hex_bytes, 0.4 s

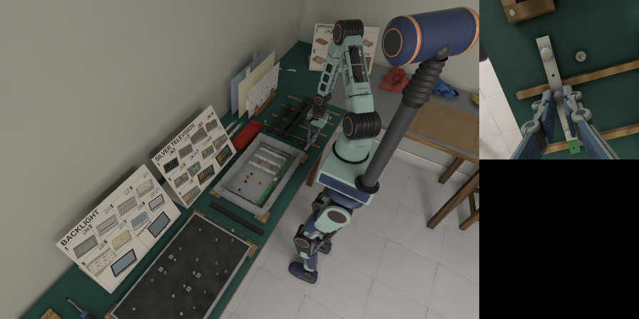R 402 1206 1178, 0 100 -1, -84 1 55, 13. Base. Camera 1226, 0 76 65, 100 0 0

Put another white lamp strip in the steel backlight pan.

8528195517F27E8858FFC800800800
